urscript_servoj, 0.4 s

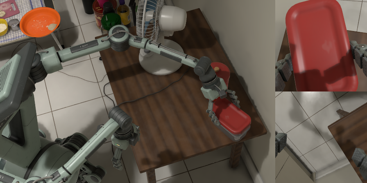R joints 99 3 -81 73 -83 102 -108, 547 95 191, 0 0 -100, 0 100 0, 116. L joints 95 50 -103 50 108 -54 152, 785 462 88, 52 -13 -84, -37 -93 -8, 97. Torso joints 47. Camera 1045 -505 1652, -33 48 -81, 88 47 -8
servoj([1.7365, 0.0540, -1.4164, 1.2789, -1.4567, 1.7730, -1.8923]) # right
rq_move(0) # right
servoj([1.6530, 0.8675, -1.7901, 0.8646, 1.8863, -0.9433, 2.6613]) # left
rq_move(43) # left
set_torso([0.047])

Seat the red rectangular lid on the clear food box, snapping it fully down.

servoj([1.6139, 0.8630, -1.7774, 0.8505, 1.8890, -0.9107, 2.6450]) # left
rq_move(64) # left
